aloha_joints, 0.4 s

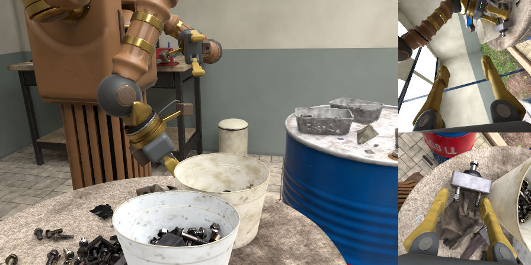R joints 109 6 -37 116 115 -62 19, 399 -386 40, 43 28 -86, 54 -84 -1, 66. L joints 51 28 102 129 5 32 -40, 358 -124 249, 36 -93 -10, -3 9 -100, 68. Torso joints 518. Camera 586 -950 341, -26 91 -32, 97 26 -3
[0.887, 0.482, 1.779, 2.258, 0.083, 0.562, -0.699, 0.68, 1.895, 0.096, -0.638, 2.021, 2.000, -1.077, 0.338, 0.66, 0.518]

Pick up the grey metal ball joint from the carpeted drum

[0.886, 0.481, 1.779, 2.258, 0.082, 0.561, -0.699, 0.68, 1.860, 0.095, -0.606, 1.983, 2.032, -1.054, 0.338, 0.66, 0.518]
